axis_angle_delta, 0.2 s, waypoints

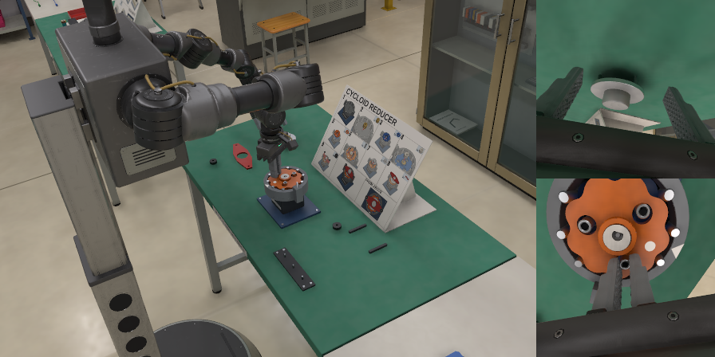R 441 33 124, 0 0 -100, -86 -51 0, 11. L 613 393 45, 12 -56 -82, 98 22 0, 90. Base. Camera -126 -1241 1116, 32 75 -59, 89 -45 -9

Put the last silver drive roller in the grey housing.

right position: 0.0 0.0 0.0; gripper: 0.0
left position: 0.3 -2.2 1.2; rotation: 0.97 0.23 -0.07 11.7; gripper: 6.0
base: -0.1 0.0 0.1
